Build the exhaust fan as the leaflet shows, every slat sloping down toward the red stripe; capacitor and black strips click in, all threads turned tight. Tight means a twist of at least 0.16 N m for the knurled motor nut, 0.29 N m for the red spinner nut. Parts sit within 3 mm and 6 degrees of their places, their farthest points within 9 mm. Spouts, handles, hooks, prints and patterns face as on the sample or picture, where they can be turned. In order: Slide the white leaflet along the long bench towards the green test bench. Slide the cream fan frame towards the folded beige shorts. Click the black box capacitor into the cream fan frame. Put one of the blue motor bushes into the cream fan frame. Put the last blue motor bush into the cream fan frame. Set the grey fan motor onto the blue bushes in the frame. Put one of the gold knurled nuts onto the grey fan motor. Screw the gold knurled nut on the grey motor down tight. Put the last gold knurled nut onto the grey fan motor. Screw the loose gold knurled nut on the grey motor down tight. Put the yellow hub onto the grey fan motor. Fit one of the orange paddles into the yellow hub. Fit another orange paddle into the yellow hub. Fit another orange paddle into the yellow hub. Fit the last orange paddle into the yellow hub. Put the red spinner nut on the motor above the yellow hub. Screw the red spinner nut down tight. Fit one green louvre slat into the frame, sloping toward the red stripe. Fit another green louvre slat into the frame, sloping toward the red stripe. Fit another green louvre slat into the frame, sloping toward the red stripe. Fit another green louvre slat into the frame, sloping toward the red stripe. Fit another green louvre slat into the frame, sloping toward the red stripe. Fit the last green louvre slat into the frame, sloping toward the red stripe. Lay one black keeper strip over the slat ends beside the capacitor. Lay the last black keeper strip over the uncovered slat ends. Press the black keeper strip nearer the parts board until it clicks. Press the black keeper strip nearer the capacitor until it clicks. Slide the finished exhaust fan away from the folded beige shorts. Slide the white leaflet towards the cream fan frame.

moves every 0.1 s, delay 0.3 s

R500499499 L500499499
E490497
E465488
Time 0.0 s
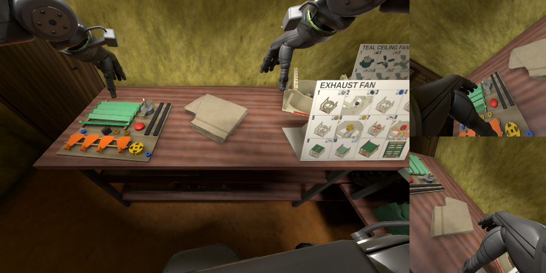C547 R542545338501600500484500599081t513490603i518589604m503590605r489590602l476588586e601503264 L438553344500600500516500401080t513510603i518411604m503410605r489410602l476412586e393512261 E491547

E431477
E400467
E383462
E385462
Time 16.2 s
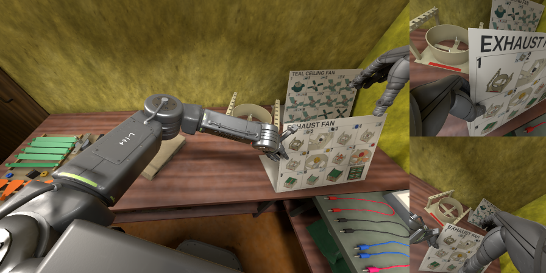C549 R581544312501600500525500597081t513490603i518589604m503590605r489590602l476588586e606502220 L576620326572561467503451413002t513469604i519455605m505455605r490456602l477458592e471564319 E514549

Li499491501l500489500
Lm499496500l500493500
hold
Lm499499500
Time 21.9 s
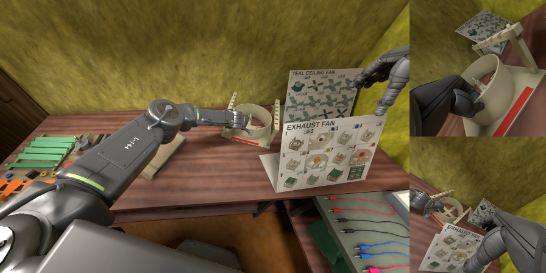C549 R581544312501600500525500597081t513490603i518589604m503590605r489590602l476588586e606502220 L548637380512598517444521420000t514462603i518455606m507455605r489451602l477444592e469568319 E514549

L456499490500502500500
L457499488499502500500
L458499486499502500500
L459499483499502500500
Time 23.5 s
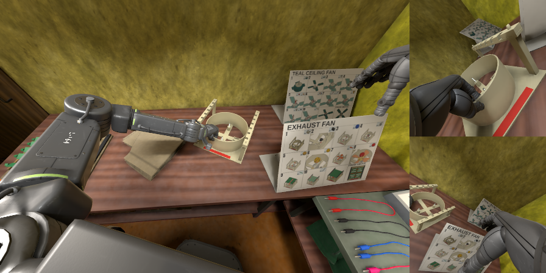C549 R581544312501600500525500597081t513490603i518589604m503590605r489590602l476588586e606502219 L509637361514598516435521427000t513463603i517455606m501456605r489452602l477445592e423564318 E514549

L494499492
L489499485
L483499476
L478499469
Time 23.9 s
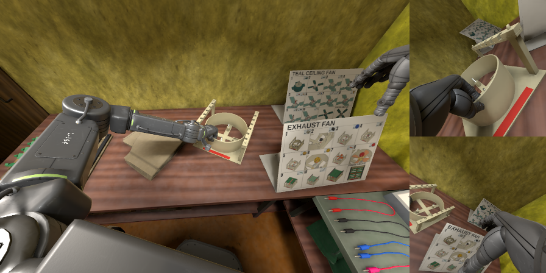C549 R581544312501600500525500597081t513490603i518589604m503590605r489590602l476588586e606502220 L509637361514598516435521427000t513463603i517455606m501456605r489452602l477446592e423564318 E514549

L475499465t504470481i498525486m503513493l500503500e473503487
L474499464e473502486
L475499464e475501486
L476499464i498526486m500511494l500503499
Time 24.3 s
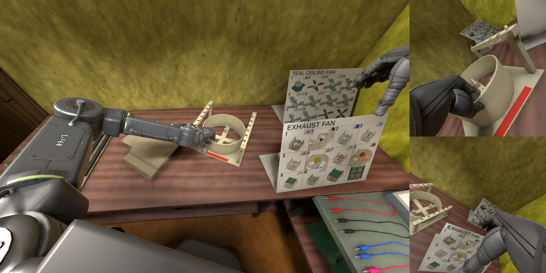C549 R581544312501600500525500597081t513490603i518589604m503590605r489590602l476588586e606502219 L505637355514598516435521427000t513463603i517455606m501456605r489452602l476446592e417565315 E514549

L476499464
L476499464
L476499463
L476499463
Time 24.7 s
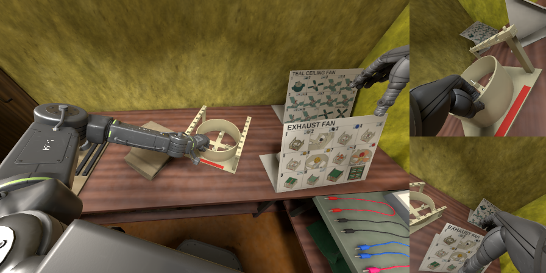C549 R581544312501600500525500597081t513490603i518589604m503590605r489590602l476588586e606502219 L498637345514598516435521427000t513463603i518455606m505456605r490453602l477448592e409566311 E514549

L476499463
L476499464e478499480
L480499469t502471482i498527485l501501500
L484499475t501477487i498521489m499509495r500503499
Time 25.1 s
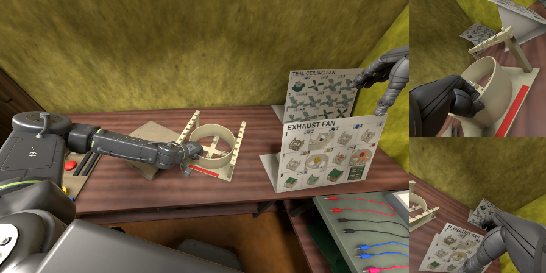C549 R581544312501600500525500597081t513490603i518589604m503590605r489590602l476588586e606502219 L491637334514598516435521427000t514462603i517454606m505456605r490453601l477448591e401567305 E514549

L490499483t500492497i500508498m500503499r500501500
Lt500501500i500499500m501500500r500499500l499499500
Lm501499500r500499500l499498500
Lt500502500i499500499m500499499r500498499l499498500
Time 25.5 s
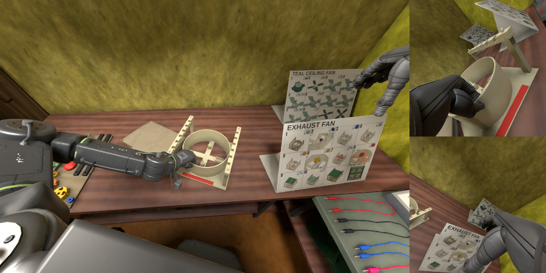C549 R581544312501600500525500597081t513490603i518589604m503590605r489590602l476588586e606502220 L485638326514598516435521427000t514462603i518454606m505456605r490454601l477448591e394567300 E514549

L498500497t500502500i499499499m500498499r500498499l500498500
Lt500506500i499495499m500495499r500495500l500495500
L499499498500501500500t499512501i500490498m500489499r500492500l500490500
L500499499t499515501i500488498m499486499r500488501l500488500
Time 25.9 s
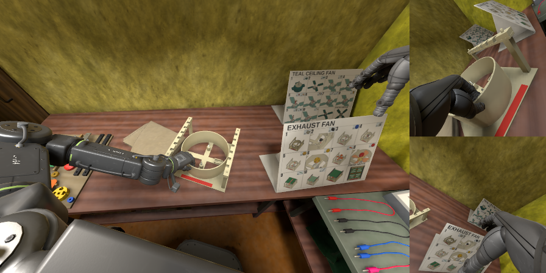C549 R582544312501600500525500597081t513490603i518589604m503590605r489590602l476588586e607502220 L483637323514598516435521427000t514464603i518451607m505453606r490451602l477446592e393568299 E514549

Li500492500m499491500l500493500
L500500500500500500500i500498500m499497500r500496500l500499500
Lt500503500l500502500
Lr500501500l500503500
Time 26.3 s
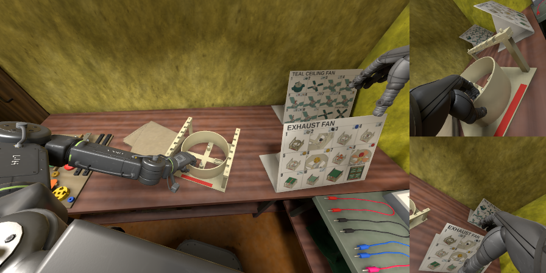C549 R582544313501600500525500597081t513490603i518589604m503590605r489590602l476588586e607502220 L483638323514598516435521427021t513475604i517441605m505442605r490442602l477436592e393567298 E514549

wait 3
L501500499
hold
hold
L500499499
hold
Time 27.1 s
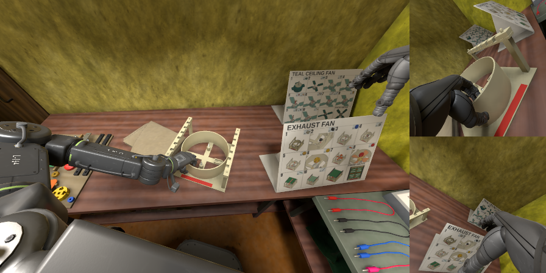C549 R582544313501600500525500597081t513490603i518589604m503590605r489590602l476588586e607502220 L483638323514598516435521427030t513482604i517439605m504439605r490439602l477437592e393567299 E514549

hold
L500492499
L500485499
L500478499
L500474499
L499472499
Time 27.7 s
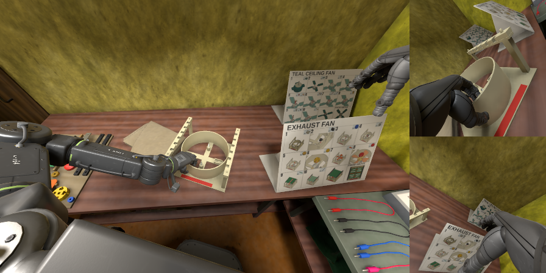C549 R582544313501600500525500597081t513490603i518589604m503590605r489590602l476588586e607502220 L483637323514598516435521427030t513482604i517439605m504439605r490439602l477437592e393567299 E514549

L499470499
L500464499
L500461500e495480496
L501469500
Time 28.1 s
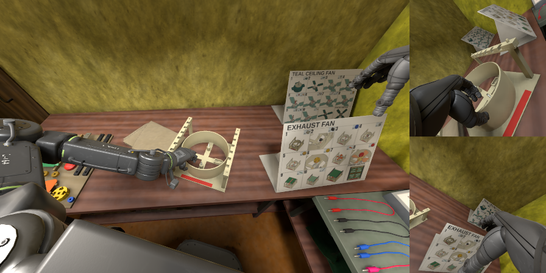C549 R582544313501600500525500597081t513490603i518589604m503590605r489590602l476588586e607502220 L483630323514598516435521427030t513482604i517439605m504439605r490439602l477437592e391564297 E514549

L500482500
L500493499
hold
hold
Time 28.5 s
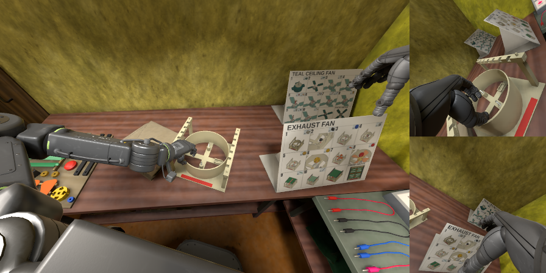C549 R582544313501600500525500597081t513490603i518589604m503590605r489590602l476588586e607502221 L483618324514598516435521427030t513482604i517439605m504439605r490439602l477437592e390558296 E514549

L494495505
L488490511
L480484518
L475481522
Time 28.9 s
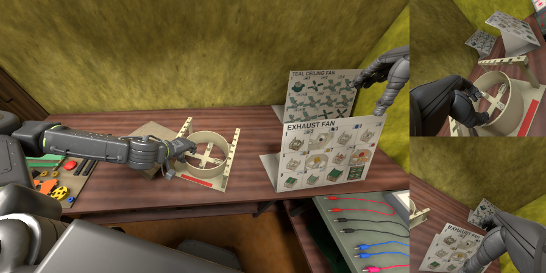C549 R582544313501600500525500597081t513490603i518589604m503590605r489590602l476588586e607502220 L483617324514598516435521427030t513482604i517439605m504439605r490439602l477437592e389557296 E514549

L476482521
L481485517
L489491510
hold
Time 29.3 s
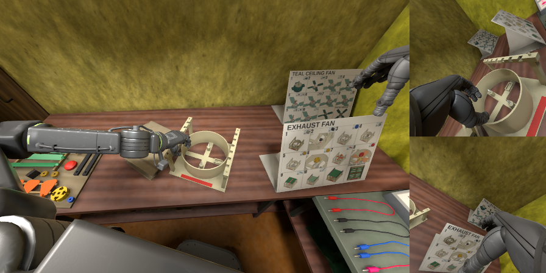C549 R582544313501600500525500597081t513490603i518589604m503590605r489590602l476588586e607502220 L478613329514598515435521427030t513482604i517439605m504439605r490439602l477437592e385555290 E514549

hold
hold
hold
B498503505
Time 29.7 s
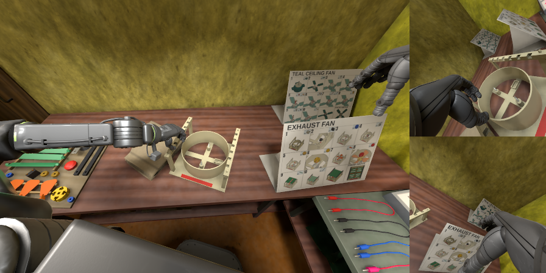C549 R582544313501600500525500597081t513490603i518589604m503590605r489590602l476588586e607502221 L474609333514598515435521427030t513482604i517439605m504439605r490439602l477437592e382554286 E514549

B494511519
B487521537
B482529550
B481531553
L496499498 B484527546
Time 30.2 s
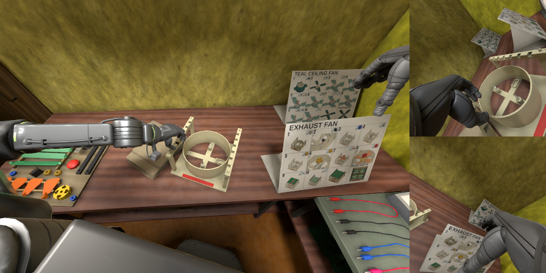C549 R581545313500600500525500597081t513490603i518589604m503590605r489590602l476588586e605502221 L473609333513598516435521427030t513482604i517439605m504439605r490439602l477437592e380554284 E514549

B489517530
hold
hold
hold
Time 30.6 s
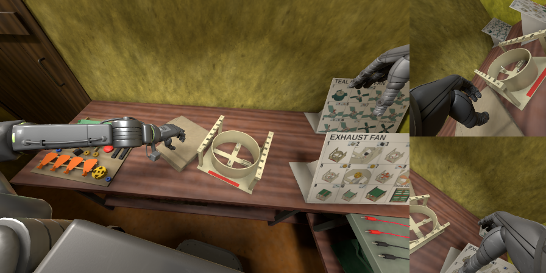C549 R582544312502600500525500597081t513490603i518589604m503590605r489590602l476588586e609502220 L474609333515598516435521427030t513482604i517439605m504439605r490439602l477437592e385554286 E514549

hold
hold
hold
hold
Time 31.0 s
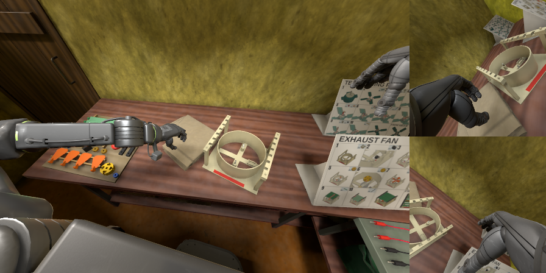C549 R582545313500600500525500597081t513490603i518589604m503590605r489590602l476588586e606502221 L474609333513598516435520427030t513482604i517439605m504439605r490439602l477437592e381554286 E514549

hold
hold
hold
hold
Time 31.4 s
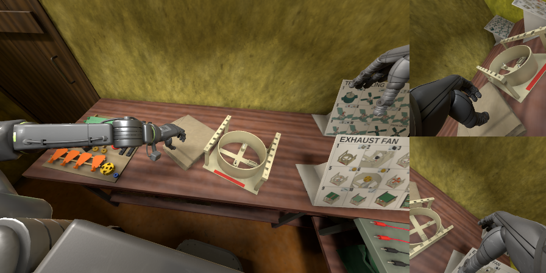C549 R582544313501600500525500597081t513490603i518589604m503590605r489590602l476588586e607502221 L474609333514598516435521427030t513482604i517439605m504439605r490439602l477437592e383554286 E514549

hold
Li500499501
Lt500505501i501493502m500497501r500503499
Lt500515502i501485502m500488502r500515491l502510498
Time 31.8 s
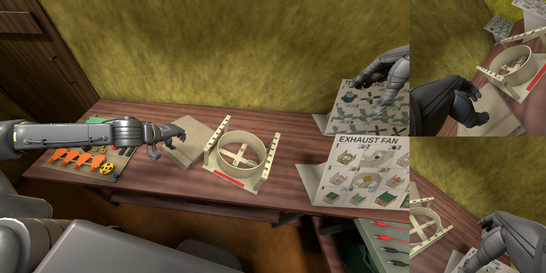C549 R582544313501600500525500597081t513490603i518589604m503590605r489590602l476588586e606502220 L473609333514598516435521427030t513482604i517439605m504439605r490439602l477437592e382554286 E514549

Lt500523500i502477499m501479501r502526475l504524488
Lt500523498i502480497m501477499r502523460l505529469
Lm501483498r502511467l504518463
Li501495499r500501481l501506476
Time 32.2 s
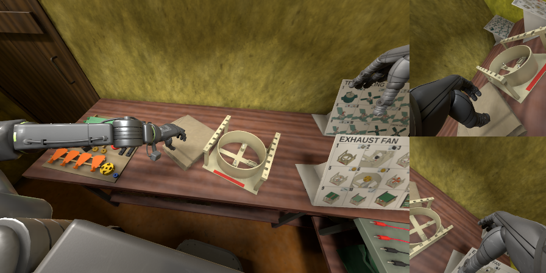C549 R582544313501600500525500597081t513490603i518589604m503590605r489590602l476588586e607502221 L473609333514598516435521427042t513488606i518431607m504435606r489445599l478440591e382554286 E514549

Lr500498495l500500491
Lr500499497
Lr500500498l500500498
R501502498501499500500 L497500499500499500500t500492501i500504501m500505500l500499497
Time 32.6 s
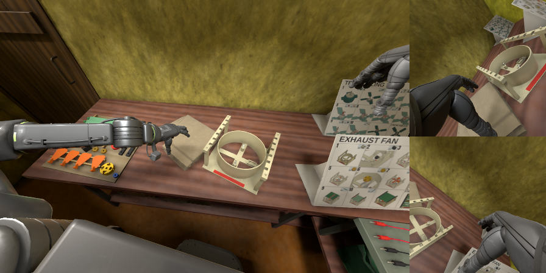C549 R582544313501600500525500597081t513490603i518589604m503590605r489590602l476588586e607502220 L474609333514598516435521427080t512510603i520411604m505411605r492467558l482468554e382554286 E514549

R503508497502495500500 L490501501499497500500t500486501i500510501m500511500
R507519496504490501500 L479504503499492500500t500485501i500513501m500513501
R512533493507483502500 L465507505498487499500t500488500i500511500m500513500
R517546491509476504500 L451510507497481499500t500488500i500510500m500512500
R520556490511471505500 L439511510496477499500t500487500i500510500m500512500
